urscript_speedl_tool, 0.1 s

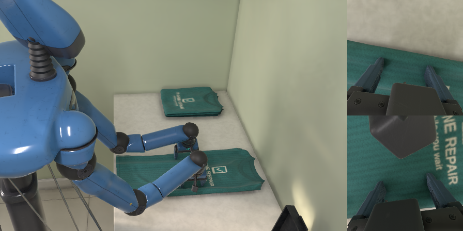R 131 1227 1188, -4 95 32, 99 0 14, 84. L 104 1223 1370, -4 94 32, 99 0 14, 83. Base. Camera 2049, 2 58 81, 100 -4 0

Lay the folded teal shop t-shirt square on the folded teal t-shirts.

speedl(in_tool([-0.007, -0.003, 0.023, 0.00, 0.00, 0.00]), a=5) # right
rq_move(26) # right
speedl(in_tool([-0.002, -0.002, 0.006, 0.00, 0.00, 0.00]), a=5) # left
rq_move(29) # left
set_base([0.000, 0.000, 0.00])
